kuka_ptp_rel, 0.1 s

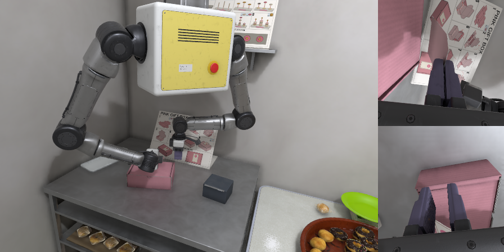R joints 3 31 -64 113 16 -87 9, 211 -110 145, 0 0 -100, -84 54 0, 20. L joints 20 29 -110 100 -67 -65 17, 221 19 162, 79 -51 -34, 29 -18 94, 0. Torso joints 694. Base. Camera -772 440 722, 80 -49 -34, -51 -86 5

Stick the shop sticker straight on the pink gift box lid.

L: PTP_REL {A1 -0.35, A2 -0.59, A3 0.04, A4 -2.04, A5 -0.71, A6 0.43, A7 1.46}
L: GRIP(0.0)
